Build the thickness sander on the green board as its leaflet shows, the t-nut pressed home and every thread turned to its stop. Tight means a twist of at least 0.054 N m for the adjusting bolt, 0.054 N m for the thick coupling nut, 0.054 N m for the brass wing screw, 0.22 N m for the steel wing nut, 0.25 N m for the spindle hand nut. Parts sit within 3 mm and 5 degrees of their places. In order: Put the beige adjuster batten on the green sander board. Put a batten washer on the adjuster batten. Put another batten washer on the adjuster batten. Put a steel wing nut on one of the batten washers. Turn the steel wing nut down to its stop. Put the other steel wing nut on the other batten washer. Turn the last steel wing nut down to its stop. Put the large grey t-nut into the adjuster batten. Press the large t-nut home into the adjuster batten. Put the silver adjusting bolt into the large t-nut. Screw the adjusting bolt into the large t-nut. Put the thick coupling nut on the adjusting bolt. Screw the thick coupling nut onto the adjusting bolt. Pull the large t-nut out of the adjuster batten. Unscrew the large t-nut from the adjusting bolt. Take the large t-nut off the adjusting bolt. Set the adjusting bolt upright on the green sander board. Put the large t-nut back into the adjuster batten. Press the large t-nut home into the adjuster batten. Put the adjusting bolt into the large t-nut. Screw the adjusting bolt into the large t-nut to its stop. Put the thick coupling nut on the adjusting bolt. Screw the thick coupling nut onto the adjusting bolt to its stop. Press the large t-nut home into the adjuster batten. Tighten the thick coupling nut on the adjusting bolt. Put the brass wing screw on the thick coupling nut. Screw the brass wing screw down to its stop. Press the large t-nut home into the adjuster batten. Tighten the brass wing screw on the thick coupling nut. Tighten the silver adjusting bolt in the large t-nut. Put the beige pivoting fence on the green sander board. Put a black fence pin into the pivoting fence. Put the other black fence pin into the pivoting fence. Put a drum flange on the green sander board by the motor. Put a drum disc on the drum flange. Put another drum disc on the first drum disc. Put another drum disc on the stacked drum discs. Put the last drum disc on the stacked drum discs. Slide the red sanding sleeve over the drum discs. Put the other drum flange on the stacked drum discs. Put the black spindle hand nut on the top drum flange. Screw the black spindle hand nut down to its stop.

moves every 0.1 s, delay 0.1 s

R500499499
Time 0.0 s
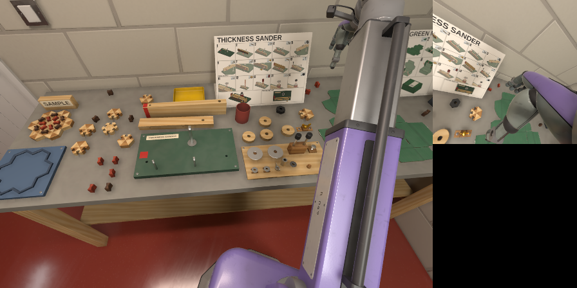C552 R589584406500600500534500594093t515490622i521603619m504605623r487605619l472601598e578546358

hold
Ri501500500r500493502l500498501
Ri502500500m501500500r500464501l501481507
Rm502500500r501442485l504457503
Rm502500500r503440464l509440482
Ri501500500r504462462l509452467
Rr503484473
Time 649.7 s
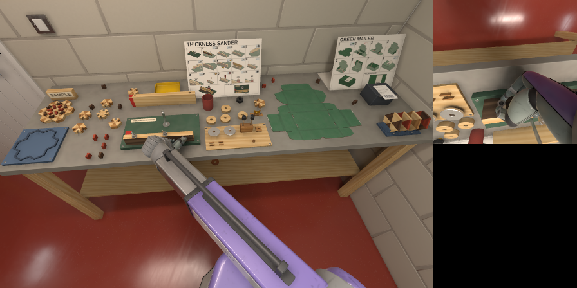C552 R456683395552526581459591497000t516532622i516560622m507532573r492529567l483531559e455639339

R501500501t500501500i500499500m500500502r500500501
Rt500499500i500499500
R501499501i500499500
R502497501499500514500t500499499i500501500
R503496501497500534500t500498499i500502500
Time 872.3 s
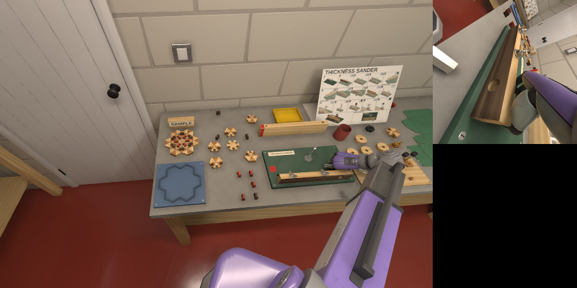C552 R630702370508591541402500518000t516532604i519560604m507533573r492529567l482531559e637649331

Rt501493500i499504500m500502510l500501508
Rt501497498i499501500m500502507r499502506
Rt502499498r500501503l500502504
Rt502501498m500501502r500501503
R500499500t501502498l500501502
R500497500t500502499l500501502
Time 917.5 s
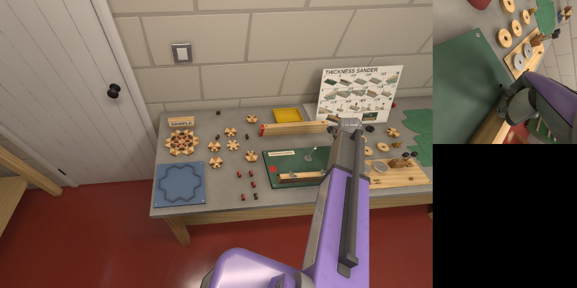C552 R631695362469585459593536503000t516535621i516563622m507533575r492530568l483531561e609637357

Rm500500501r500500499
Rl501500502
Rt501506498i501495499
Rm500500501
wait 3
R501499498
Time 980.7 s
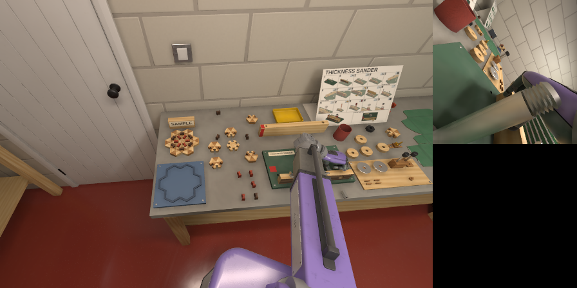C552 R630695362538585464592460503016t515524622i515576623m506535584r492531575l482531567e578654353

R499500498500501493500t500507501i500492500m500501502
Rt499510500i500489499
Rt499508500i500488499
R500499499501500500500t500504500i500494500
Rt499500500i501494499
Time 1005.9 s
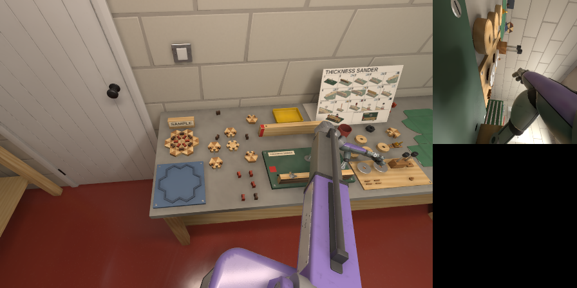C552 R652693360514550415597475501093t514463605i521630599m504632603r487632599l468624576e607664379

R495498492
R496497492
R497497493t491502501
R498496493
Rt489502501
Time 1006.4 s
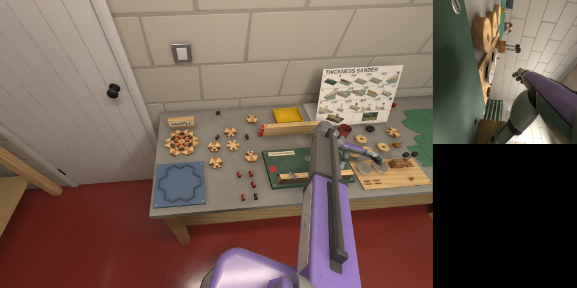C552 R651692360514550415597474501093t516463605i521630599m504632603r487632599l468624576e606663378

hold
Rt486503501
Rt485503501
Rt484503501
Rt484503500
Rt483503500
Rt483504500
Rt483504500
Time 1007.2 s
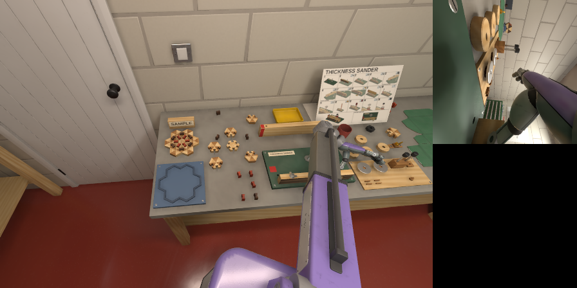C552 R650691360515550415596474501093t517462605i521630599m504632603r487632599l468624576e605662378

Rt483504500
R500498493t483504500
R501497494
R502497494t483504500
R503497494
R504498494
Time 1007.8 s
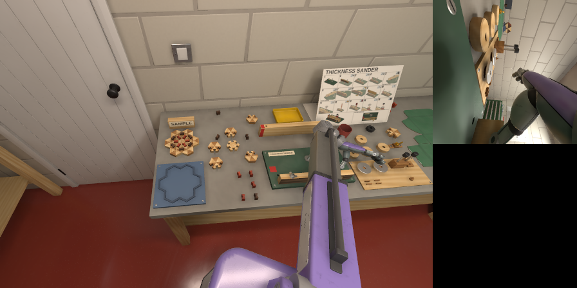C552 R651691360515550415596473501093t515463604i521630599m504632603r487632599l468624576e606662378

R505499494
R505501494
R505502493499496501500
R505503493t487504501
R505503493
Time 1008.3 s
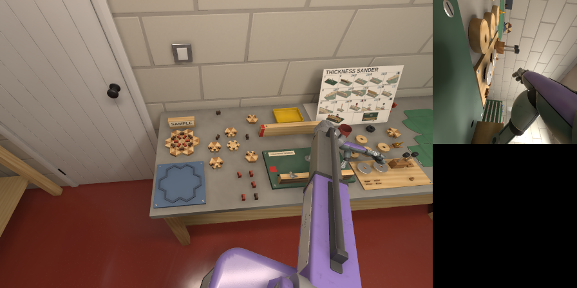C552 R652691360515550415596474501093t512463604i521630599m504632603r487632599l468624576e607662378

R505503493t489504501
R504504493t491504502
hold
Rt494504502
Rt495503502
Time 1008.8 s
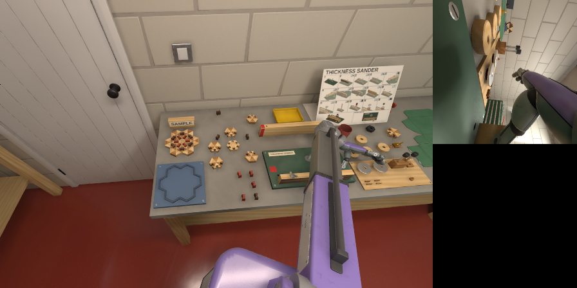C552 R653692361514550414597475501093t510463604i521630599m504632603r487632599l468624576e608663379

Rt496503503
Rt497503503
Rt497503503
Rt497503503
Rt498503503
hold
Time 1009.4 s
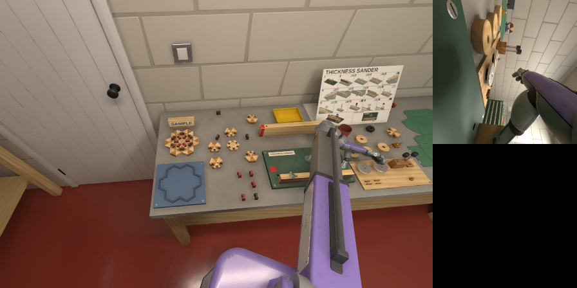C552 R653692361513550414597475501093t512463604i521630599m504632603r487632599l468624576e608663379

Rt498504503
R502503493t498504503
R501504493t498504503
R499504493t498504503
R498503493t499504503
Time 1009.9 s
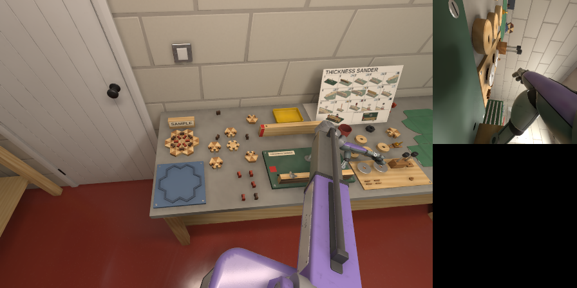C552 R653692361514550415597476501093t513463604i521630599m504632603r487632599l468624576e608663379

R498502492
R497501492t499504503
R497500493
R497499493
R497498494
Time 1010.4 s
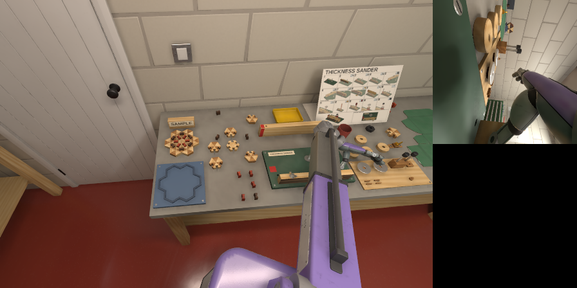C552 R651692360514550415597475501093t517463605i521630599m504632603r487632599l468624576e607663379

R497498494t495504503
R498498494
R499498494t493504503
Rt491504503
Rt490504503
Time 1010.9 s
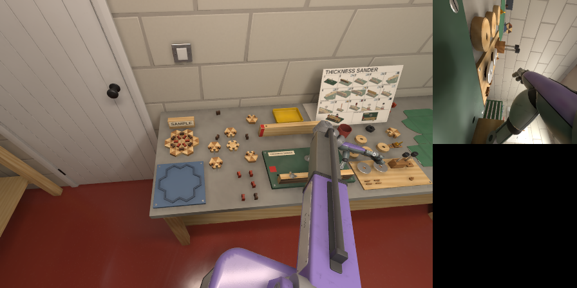C552 R650691360515550415597474502093t520463605i521630599m504632603r487632599l468624576e605662378

Rt489504503
Rt488504503
Rt487505503
Rt486505503
Rt485505503
hold
Rt485505502
R500498494t484505502
R501497493
R502497494t484505502
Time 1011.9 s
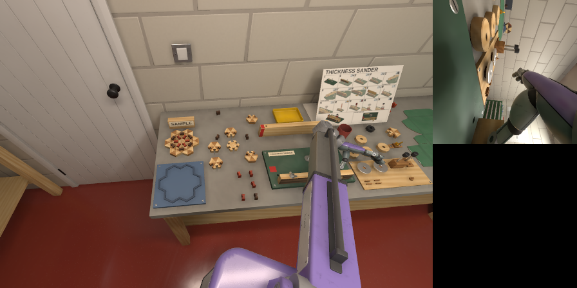C552 R650691360515550415596473502093t518462605i521630599m504632603r487632599l468624576e605662378

R503497494t483506502
R504498494t482506502
R505499494
R505500494t482506502
R506501494
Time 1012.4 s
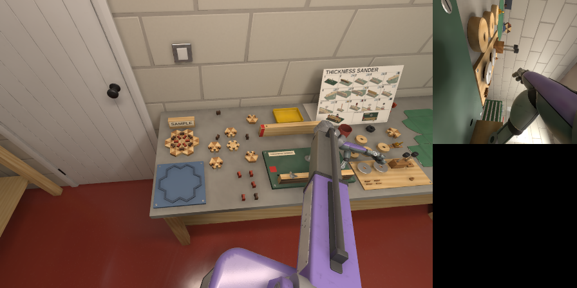C552 R652690360515550415596473501093t516462604i521630599m504632603r487632599l468624576e606662378

R506502494t483506502
R506503494
R505504493
R504505493
R503505492t488506503
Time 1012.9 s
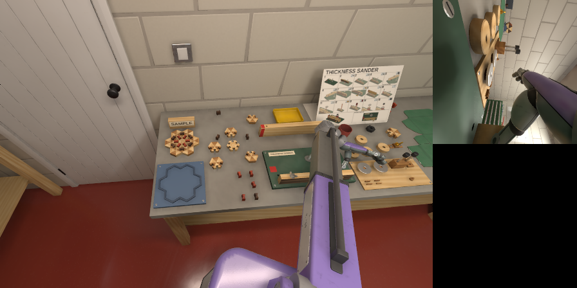C552 R653691360514550415597474501093t511463604i521630599m504632603r487632599l468624576e608663379

R502504492t490506503
R501504491
R499503491t493506504
R498503491t494505504
R497502491t495505504
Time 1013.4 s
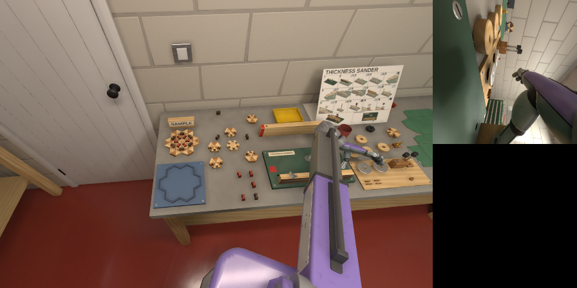C552 R652692361513550414597475500093t510463604i521630599m504632603r487632599l468624576e608664379

R497501491t496505504
R496499491t496505504
R496499492t496505504
R497498492
R498497493
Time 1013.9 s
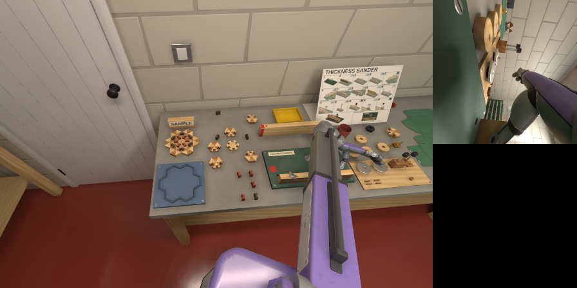C552 R651692360514550415597475501093t515463605i521630599m504632603r487632599l468624576e606663378

R499497493
R499498494
Rt489506504
hold
Rt488506504
Rt487506504
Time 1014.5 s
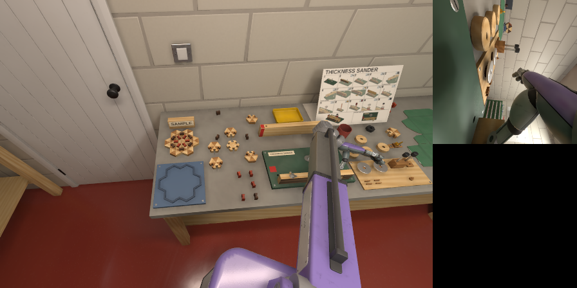C552 R650691360515550415596474501093t518463605i521630599m504632603r487632599l468624576e605663378

hold
Rt486506504
Rt485506503
hold
R500499494t484506503
R501497494t484506503
Rt483506503
R502497494
R504497495t482507503
R505498495
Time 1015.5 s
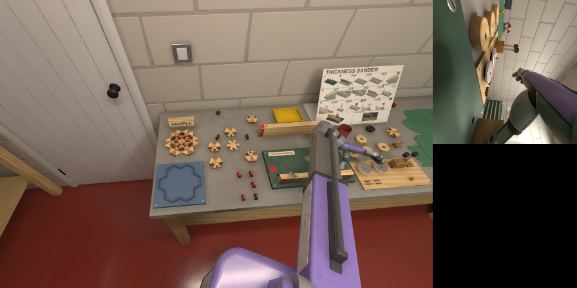C552 R651690360515550415596473501093t518462605i521630599m504632603r487632599l468624576e605662378

R505499495t482507503
R506501494
R506501494t483507503
R506502494
R505503494
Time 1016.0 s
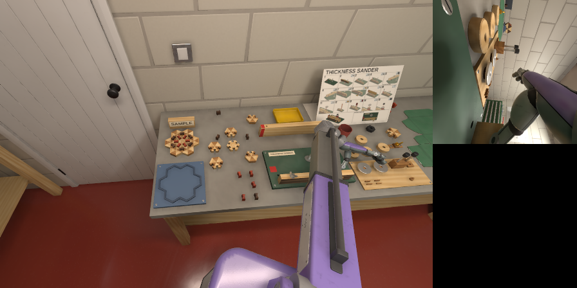C552 R652691360515550415596474501093t514463604i521630599m504632603r487632599l468624576e607662378

R504504493
R504504493t487507504
R503505492t489507504
R502504492t490507504
R500504492t492507504
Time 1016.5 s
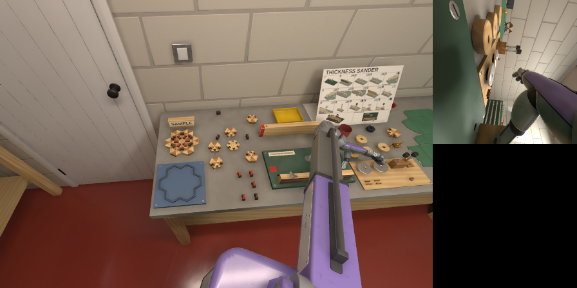C552 R653692361514550414597475501093t509463604i521630599m504632603r487632599l468624576e608663379

R499503491t494506505
R498502491t495506505
R497501491t497506505
R496501491t497506505
R496500491t497506505
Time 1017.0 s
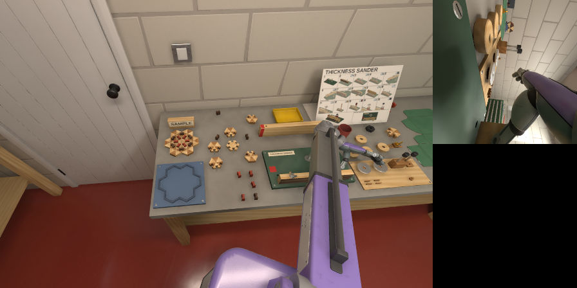C552 R651692360513550414597475500093t511463605i521630599m504632603r487632599l468624576e607663379

R497498492t496506505
R498497493t495506505
R499497493
R499498493
R499499494
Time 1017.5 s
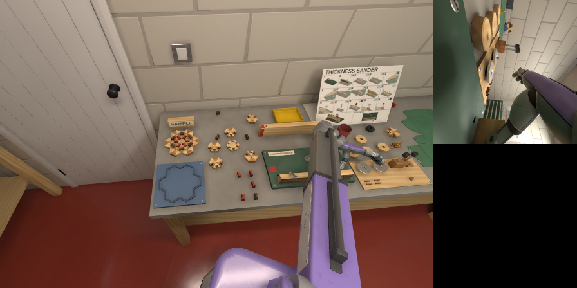C552 R650691360514550415597474501093t518463605i521630599m504632603r487632599l468624576e606663378

Rt489506504
Rt488506504
Rt487506504
hold
Rt486506504
Rt486506503
Rt485506503
Rt485506503
R500500496t485506503
R500500498t484506503
R500500500
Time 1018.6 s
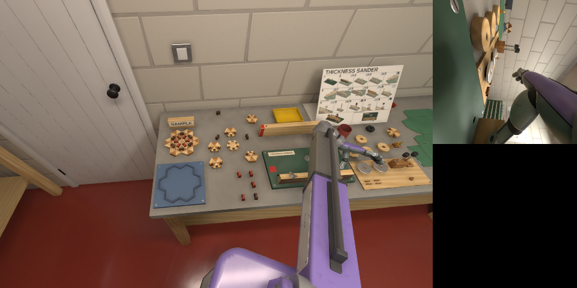C552 R650691360515550415596474501093t517463605i521630599m504632603r487632599l468624576e605663378

R501500501
R501500501
R501499501t490505502
R500499503t493505502
R500498506t495504502
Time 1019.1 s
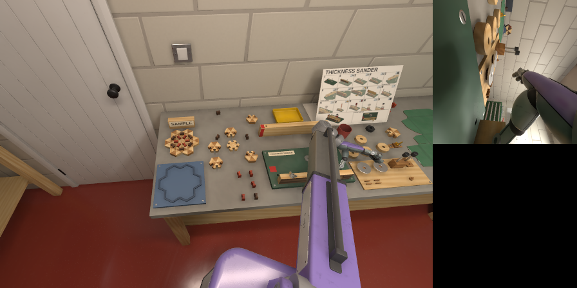C552 R651691362516549415596474503093t508464605i521630599m504632603r487632599l468624576e605663380

R500494509t499503502
R500489511t505499501
R499486509t509496499
R499487505t509495498
R499491502
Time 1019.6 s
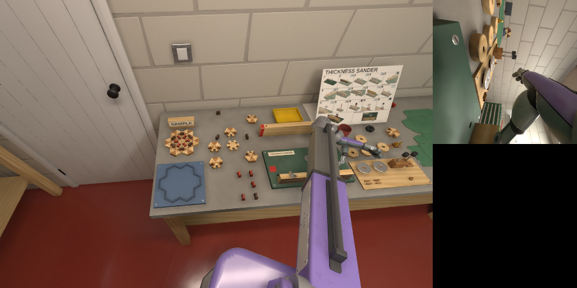C552 R651688367517549415597474505093t509466607i521630599m504632603r487632599l468624576e605661384

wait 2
Rt501500499
hold
Rt501501500i500499501m500499501
Rt500505506i498493507m500484509r500493506l500499502
Rt500513513i496486514m500448512r499464516l501486515
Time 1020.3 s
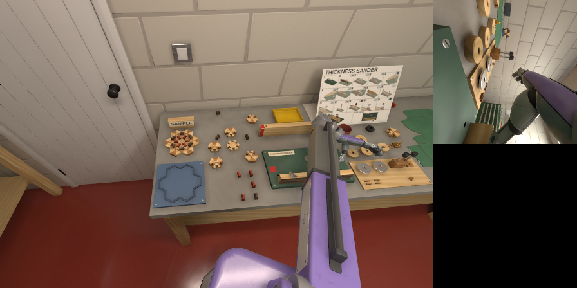C552 R650686368517549415597474505093t515464605i521630600m504631604r487632599l468624576e605659385

Rt500522515i495479516m501421496r501421504l505447526
Rt500520510i496479512m502427480r503416481l511421506
Rt501514505m502458476r504440467l512428481
Rl511460468
Rt501502500m501495492
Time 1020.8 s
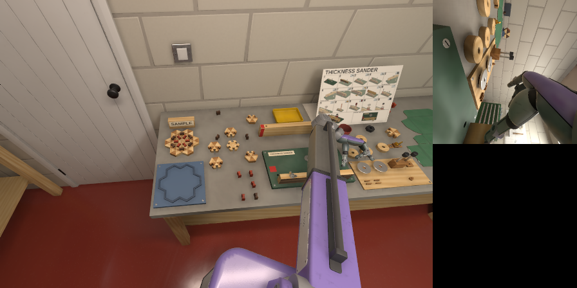C552 R650686368517549415597474505069t516489623i515604618m506541594r490536588l479540585e605659385

Rt499500499m500496494
R499498499503500503500t499504499i500497501r500498495
R496497498509501509500t499507500i500494502
R491497497516501515500t499510500i500491503
R485498496520501520500t500510500i500492502
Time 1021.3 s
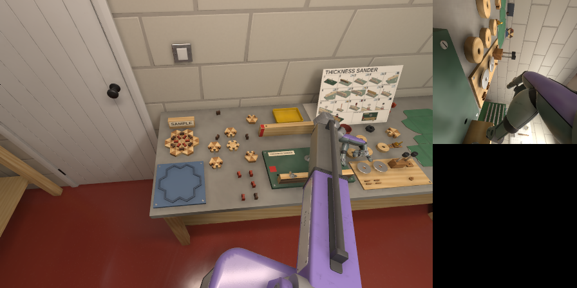C552 R649686368513557419598482502057t515495622i515599620m506536587r491532579l482533570e605655384

R479498495522501522500t500511500i500494502
R475498494522502522500t500511500i500493501
R473500494522502522500t500510500i500492501
R474503494522502521500t500508500i500491501
R480507494518502517500t500506500i500492501
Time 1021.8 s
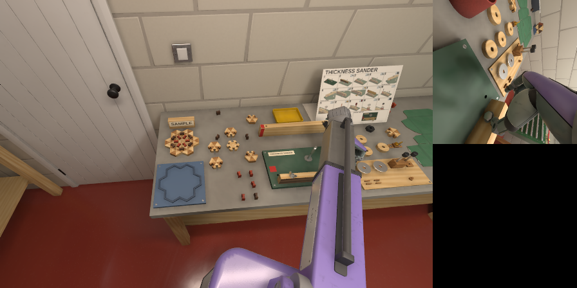C552 R637687367485582445598518501035t515511622i515587622m506536587r491531579l482533570e606637370

R486512494513501512500t500504500i500491501
R492512496507501507500t500504500i500490500
R497506497t500505500i500490500
Rt500506500
Rt500507500i500496500
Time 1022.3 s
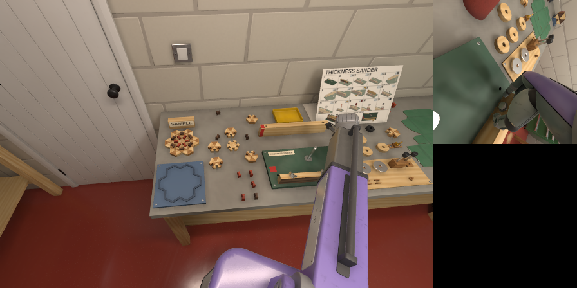C552 R631692366472587459595532503020t515519622i516572623m506536587r491531579l482533570e607635360

Rt500496500i500497500
Rt500503499i500492499m500499499r500500497l501500499
Rt500504500i499500500m501500500r500500499l500500501
Rl500500501
Rm500501501
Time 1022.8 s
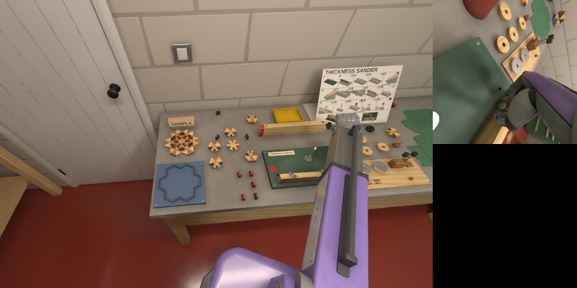C552 R631692366472587459595532503012t515524622i515567623m506536586r491532578l482532570e607635360

R500500499500500498500i500501500
R498502496501499486500
R495504493502499472500
R494504491503500464500
R494504492503500462500
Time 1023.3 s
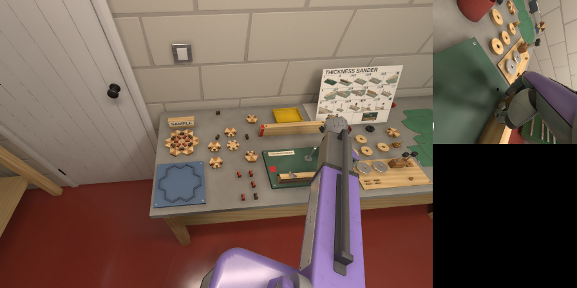C552 R631693364494591460600508503012t515526622i515569623m506537587r491532579l482532570e599638358

R495504494503500465500
R495503496503499469500
R497502497502499480500
hold
hold
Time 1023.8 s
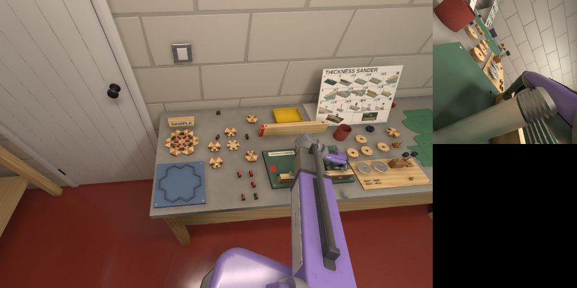C552 R630695362538585464592461503012t515526622i515569623m506537587r491532579l482532570e578653353

hold
R500499499500501496500t500505500i500497500
R499499499501500493500t500508499i501494499
R499500499501500494500t500506500i501491499
R500500499t499505500i500496500
Rt499504500i499504501
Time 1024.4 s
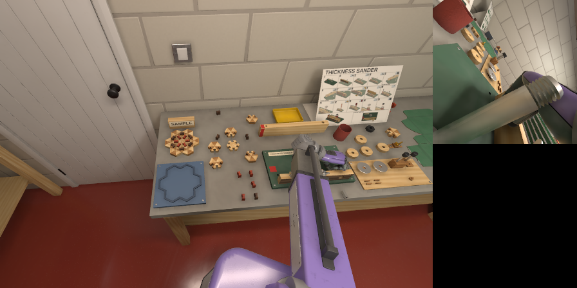C552 R630694362543583464589455503003t515532622i516564622m506537587r491532579l482532570e576656353

R501499499500500501500t500507497i500497499m500499499r500500499l501500500
Rt503519491i503483495m500498496r501499496l501499497
R501500499500500501500t504529484i505470488l502499496
R502502500500500502500t504531483i506469488m500498496r500499496
R503503500500500505500m500498496r500499496l502499496
